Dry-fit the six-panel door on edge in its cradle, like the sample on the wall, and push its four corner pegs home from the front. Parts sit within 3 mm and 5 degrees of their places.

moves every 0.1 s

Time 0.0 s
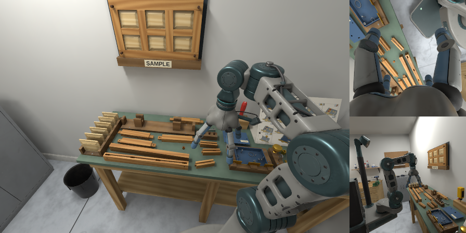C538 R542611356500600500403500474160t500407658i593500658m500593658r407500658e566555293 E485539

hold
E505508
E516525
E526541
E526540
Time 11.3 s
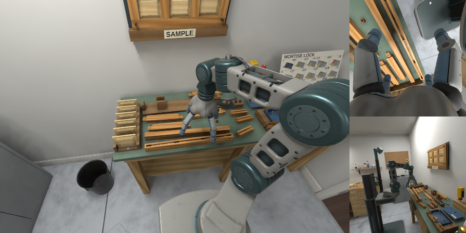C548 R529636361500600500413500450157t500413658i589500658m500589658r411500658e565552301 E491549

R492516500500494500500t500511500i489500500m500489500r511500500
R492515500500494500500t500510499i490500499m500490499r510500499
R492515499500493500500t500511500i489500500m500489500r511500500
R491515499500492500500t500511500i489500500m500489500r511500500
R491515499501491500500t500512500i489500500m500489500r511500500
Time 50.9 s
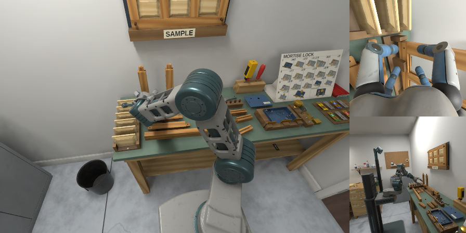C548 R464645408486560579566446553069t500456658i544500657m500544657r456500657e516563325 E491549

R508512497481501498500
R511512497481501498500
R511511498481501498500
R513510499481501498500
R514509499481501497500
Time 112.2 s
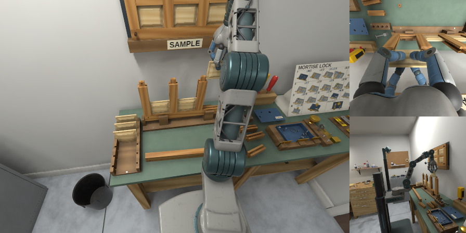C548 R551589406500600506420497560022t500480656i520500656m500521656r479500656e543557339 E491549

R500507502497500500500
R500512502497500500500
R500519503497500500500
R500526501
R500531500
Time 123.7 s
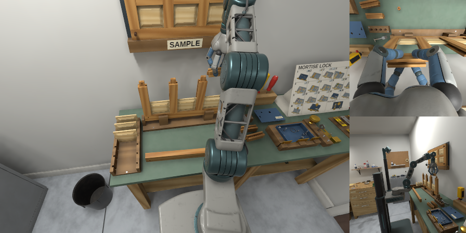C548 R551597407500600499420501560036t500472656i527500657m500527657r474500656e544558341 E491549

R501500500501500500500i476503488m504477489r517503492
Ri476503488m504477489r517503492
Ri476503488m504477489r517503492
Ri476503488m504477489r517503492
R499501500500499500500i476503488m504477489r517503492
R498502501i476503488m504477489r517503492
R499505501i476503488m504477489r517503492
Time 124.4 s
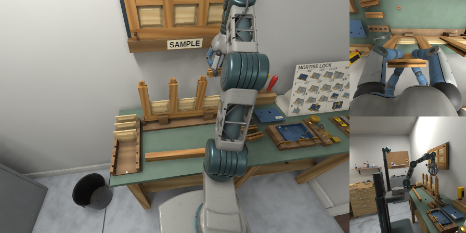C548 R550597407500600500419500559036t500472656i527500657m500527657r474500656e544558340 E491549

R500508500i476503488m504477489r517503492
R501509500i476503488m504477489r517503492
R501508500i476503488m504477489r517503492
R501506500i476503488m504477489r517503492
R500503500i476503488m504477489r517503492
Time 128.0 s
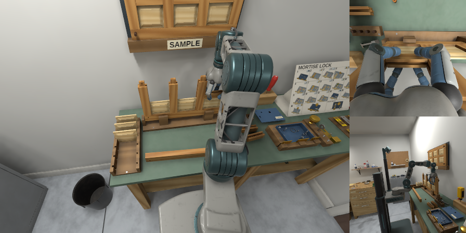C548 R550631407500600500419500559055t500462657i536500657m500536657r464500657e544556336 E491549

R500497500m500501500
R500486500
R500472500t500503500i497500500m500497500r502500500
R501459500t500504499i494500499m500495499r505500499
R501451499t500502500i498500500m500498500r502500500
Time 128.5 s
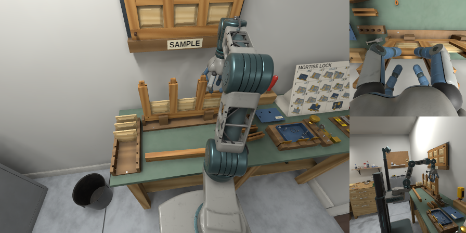C548 R551617407500600501419500559049t500466657i534500657m500534657r466500657e543556335 E491549

R505449495t500505499i492500498m500492498r507500499
R509451491t500499501i500500501m500501501r499500501
R516459485t500499501i502500501r499500501
R520470481i504500501
R526481476
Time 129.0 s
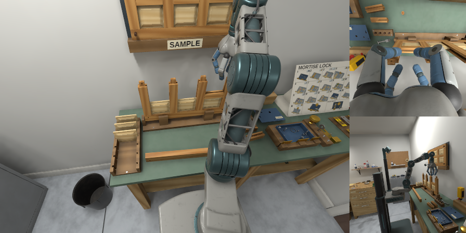C548 R557597401500600501419500559049t500466658i533500657m500534658r467500657e546555333 E491549

R531491474
R536502475
R539511478
R539522484
R537531489
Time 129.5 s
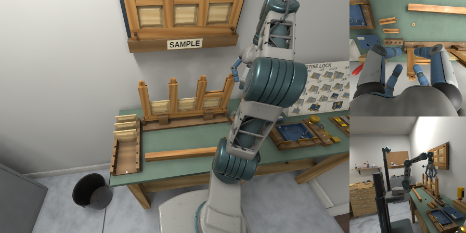C548 R578601389500600500419500559049t500466658i534500657m500534658r466500657e553553323 E491549

R534538494
R532542496
R529544496
R527545495
R525547495
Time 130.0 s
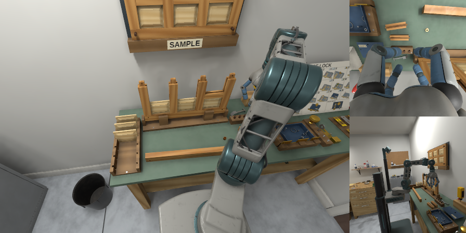C548 R594625386500600500419500559049t500466658i534500657m500534658r466500657e560553323 E491549

R522548495500501498500
R519549496501501497500e506503510
R516550497501500497500
R512551497501500497500
R509549498
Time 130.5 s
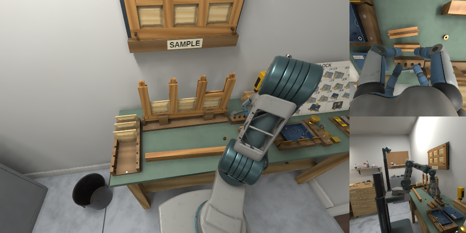C548 R603652384503600500420502560049t500466658i534500657m500534658r466500657e565555328 E491549

R504540499500500498500
R501529500
R500515500
R500504500501500499500
hold
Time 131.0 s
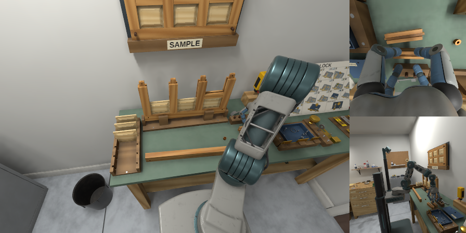C548 R604663384504600500420503560049t500466658i534500657m500534658r466500657e568558333 E491549

hold
hold
hold
R500508501
R500515501
R499517501
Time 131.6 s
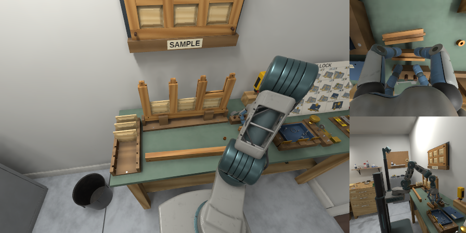C548 R604667384505600501420503560049t500466658i534500657m500534658r466500657e569559334 E491549

R499516500
R500516500
R500515500
R500508500
hold
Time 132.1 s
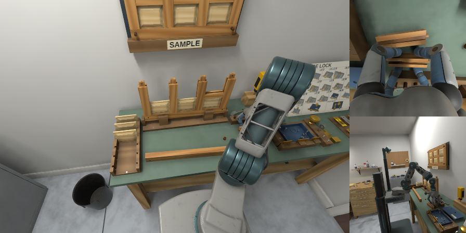C548 R604673384505600501420503560049t500466658i534500657m500534658r466500657e571561338 E491549

R500500500
Rt500506500i495500500m500494500r505500500
hold
Rt500506500i495500500r505500500
Rt500501500i495500500m500494500r501500500
Rt500506497i492500497m500491497r508500497
Rt500512495i484500493m500483493r517500493
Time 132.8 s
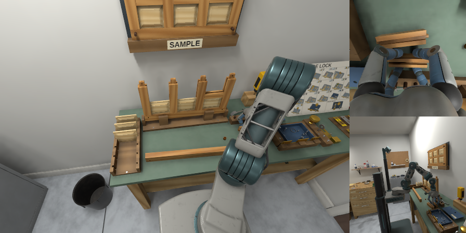C548 R604673384505600501420503560039t500471658i530500658m500529658r470500658e571561338 E491549

R500498500t500517492i477500489m500477488r524500489
R500487500500500501500t500515494i479500490
R500475500500500503500
R501471499499500504500t500513494r521500490
R501474500499500503500
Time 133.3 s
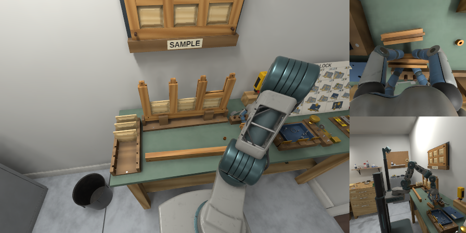C548 R604665384502600500420501560034t500474656i528500657m500527657r473500656e570559334 E491549

R500484500
hold
hold
hold
hold
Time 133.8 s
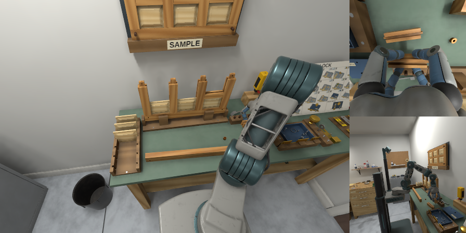C548 R604661384500600500420500559033t500475656i528500657m500527657r474500656e570558333 E491549

R499486501t500511496r518500492
R497470502
R490458503
R482453504
R472453507
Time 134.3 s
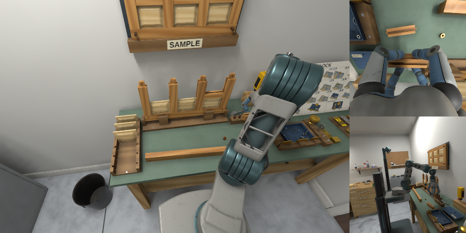C548 R600645385501600500420500560032t500476656i528500657m500527657r475500656e564555327 E491549

R465457509
R460461510
R458463509i479501490m501478489r515501493
R458463508
R459462508
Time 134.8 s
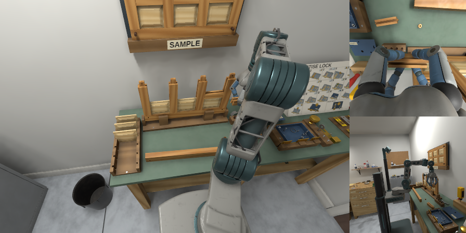C548 R581625390501600500420500560032t500476656i528500657m500527657r476500655e553553322 E491549

R462459506t500509496i479501490m501478489r515501493
R464458505i479501490m502478489r515501493
R463458504500501501500i479502490m502478489r516502493
R461460505i479502489m502478489r516502492
R457465506i479502489m502478489r516502492
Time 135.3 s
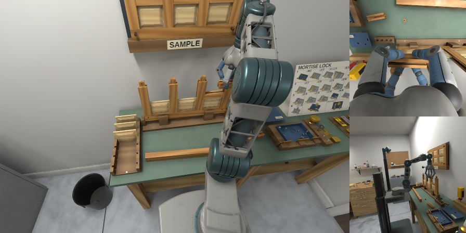C548 R561603392500600501420500560033t500474656i528500657m500527657r475500656e545552323 E491549

R452472509t500511495i479502490m502478489r517502492
R449481511i479502490m502478489r517502492
R447488513i479502490m502478489r518502492
R446495514i479502490m502479489r518502492
R447501514i479502490m502479489r518502491
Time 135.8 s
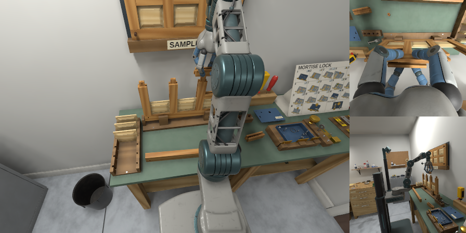C548 R531591398500600500420500561035t500473657i527500656m500527657r473500656e535554332 E491549

R455507511i479502490m502479489r519502491
R467510509i479502490m502479489r519502491
R482512505i479502490m502479489r519502491
R493513502i479502490m502479489r519502491
R499508500i479501490m502479489r519501491
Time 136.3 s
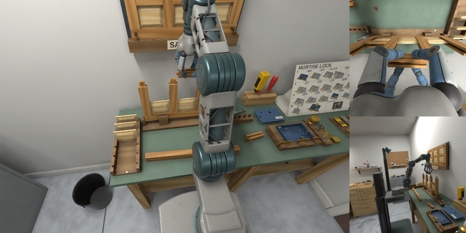C548 R516596402500600500420500560035t500473657i527500656m500527656r473500656e528556335 E491549

Ri479501490m502479489r519501491
R501500500i479501490m502479489r519501491
Ri479501490m502479489r519501491
R500501500i479501490m502479489r519501491
R500505500i479501490m502479489r519501491
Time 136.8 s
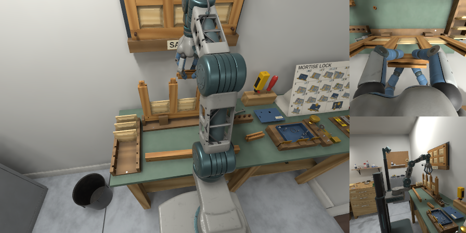C548 R516597402500600500420500560035t500473657i527500656m500527656r473500656e528556335 E491549

R500509500i479501490m502479489r519501491
R500510500i479501490m502479489r519501491
R500509500i479501490m502479489r519501491
R500506500i479501490m502479489r519501491
R500504500i479501490m502479489r519501491
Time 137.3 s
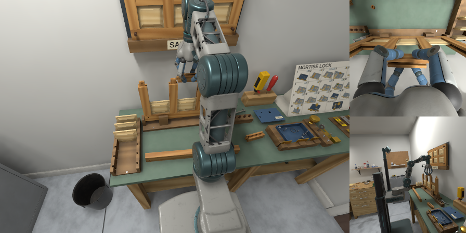C548 R516602402500600500420500560035t500473657i527500656m500527656r473500656e528555333 E491549

R501503500i479501490m502479489r519501491
R502504500i479501490m502479489r519501491
R502505500i479501490m502479489r519501491
R500506500i479501490m502479490r519501491
Ri479501490m502479490r519501491
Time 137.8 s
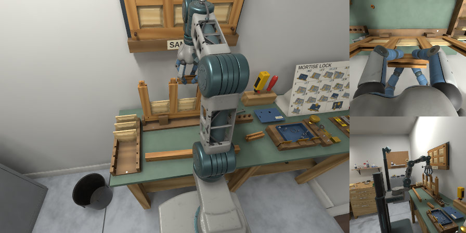C548 R517605402500600500420500560035t500473657i527500656m500527656r473500656e528555333 E491549

Ri479501490m502479489r519501491
Ri479501490m502479489r519501491
Ri479501490m502479490r519501491
R500502500i479501490m502479490r519501491
R500510500i479501490m502479490r519501491
R500519500m502479490
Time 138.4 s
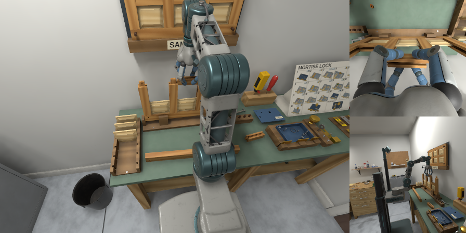C548 R516606402500600500420500560035t500473657i527500656m500527656r473500656e528555332 E491549

R500524499m502479490
R500525499m502479490
R500524500m502479490
R500524500m503479490
R500524500m503479490
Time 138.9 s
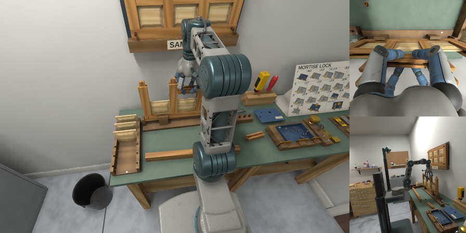C548 R516620402500600500420500560035t500473657i527500656m500527656r473500656e529554331 E491549

R500524500m503479490
R500523500m503479490
R500521499m503479490
R500513499m503479490
Rm503479490
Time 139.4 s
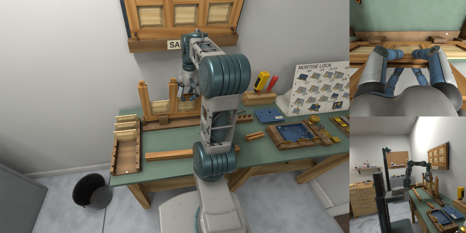C548 R516631402500600500420500560035t500473656i528500656m500527657r473500656e529554332 E491549

Rt500512496m503479490
Rm503479490r519500492
Rt500509497i484500493m502484493r514500495
Rt500503499i494500498m501494498r505500498
Rt500499500i501500500m500501500r499500500
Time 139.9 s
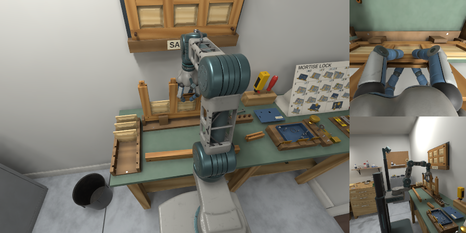C548 R516631402501600501420500560035t500473657i528500657m500527657r473500656e529554332 E491549

Rt500497500i503500500m500503500r497500500
Rt500495500i505500500m500505500r496500500
Rt500494500i506500500m500507500r494500500
Rt500493500i507500500m500507500r493500501
Rt500496500i504500500m500504500r495500501
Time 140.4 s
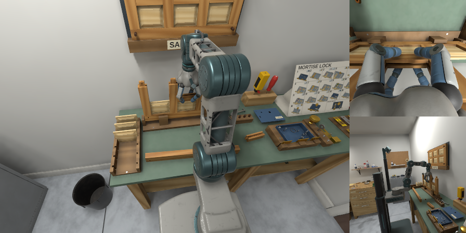C548 R516631402500600500420500560051t500465657i535500657m500535657r466500657e529554332 E491549

R500497500t500499501i501500501r498500501
R500486500
R500471500t500499500i501500500m500501500r499500500
R500458500t500499500i501500500
R501451499
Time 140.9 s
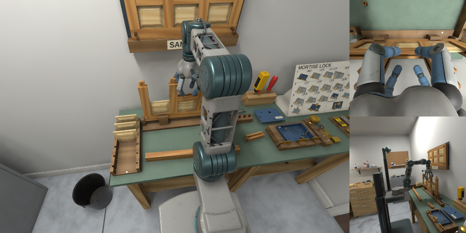C548 R516620402500600501420499560055t500463657i537500657m500537657r463500657e529554331 E491549

R503449495m500501500
R507452490499499500500
R511462484
R515473480499498500500
R521485475
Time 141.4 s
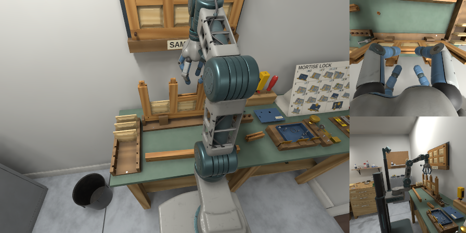C548 R522597394500600500419500559056t500463657i537500657m500538657r463500657e531553327 E491549

R526496471500498500500
R533507470500497500500
R538516473499496500500
R542522482499496500500
R545525490500496499500
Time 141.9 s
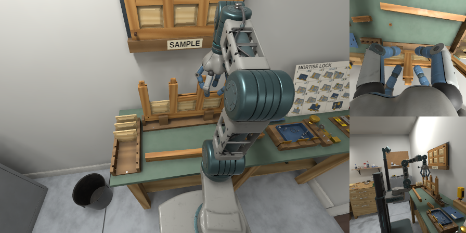C548 R542604382499600500415499553056t500463657i537500657m500538657r463500657e539552311 E491549

R546527497500497499500
R546528501499497500500
R546529503499497500500
R546529501500498500500
R545530498501499499500
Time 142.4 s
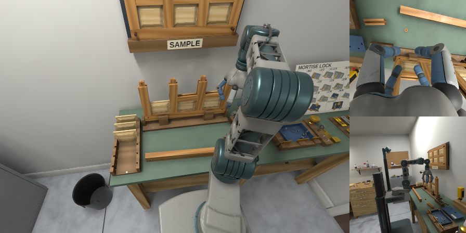C548 R567620381499600499413500549056t500463657i537500657m500538657r463500657e548552312 E491549

R544530495501499499500
R543531493
R543532491
R542533490501500498500
R541533489
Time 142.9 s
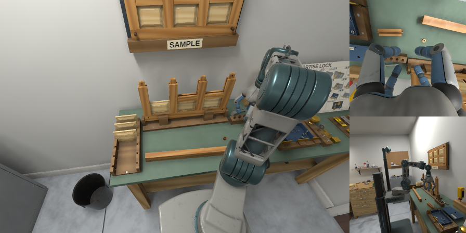C548 R590637377500600500412500548056t500463657i537500657m500538657r463500657e558552315 E491549

R539534489501500497500
R537536489
R533539489501500497500
R529539491
R519534494
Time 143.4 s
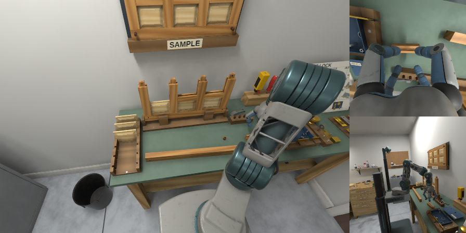C548 R606656372503600501412502548056t500463657i537500657m500538657r463500657e569554320 E491549

R510526496500501498500
R503514498
hold
hold
hold
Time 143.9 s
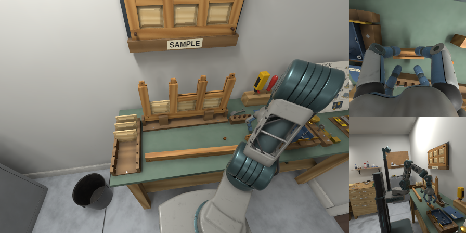C548 R609663371505600501413503548056t500463657i537500657m500538657r463500657e572555323 E491549

hold
hold
R500507501
R499514501
R499517501
R500516500
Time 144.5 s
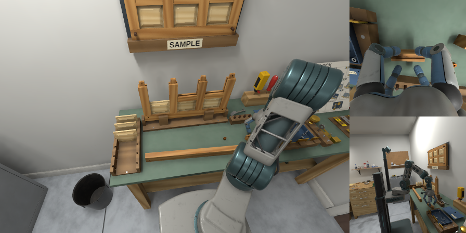C548 R609668371505600501413504548056t500463657i537500657m500538657r463500657e574556326 E491549

R500515500
R500514500
R500508500
hold
hold
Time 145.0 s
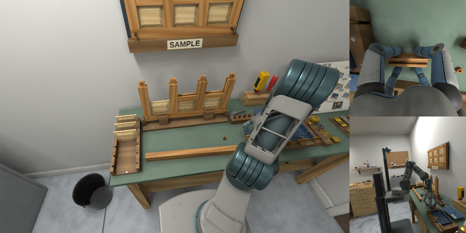C548 R609673371505600501413504548056t500463657i537500657m500538657r463500657e576558329 E491549

Rt500505500i495500500m500495500r505500500
hold
Rt500505500i495500500
Rt500505500i495500500m500495500r505500500
Rt500505500i495500500m500496500r505500500
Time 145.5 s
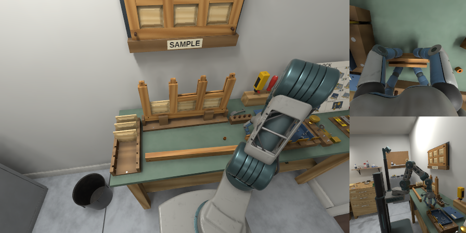C548 R609673371505600501413504548045t500469658i532500657m500533657r468500657e576558329 E491549

Rt500505500i495500500m500496500
Rt500501500i499500500m500499500r501500500
Rt500506498i491500497m500491497r509500497
R500501500t500511495i483500493m500483493r518500493
Rt500515493i477500489m500477489r524500489
R500493500
R500481500500500502500
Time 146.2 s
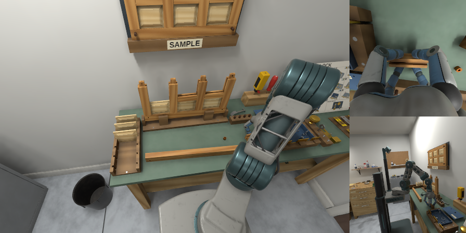C548 R609672371505600501413504548036t500473657i527500657m500528657r472500657e575557328 E491549

R500472500499500503500i480500490r521500490
R501471499499500503500
R500479500499499503500
R500490500
hold
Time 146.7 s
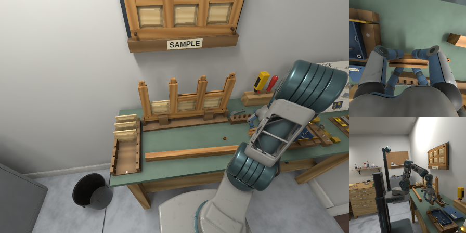C548 R609661371500600500412500548036t500473657i527500657m500528657r472500657e573555323 E491549

hold
hold
hold
R494489502500501500500
R487478504
R474471507
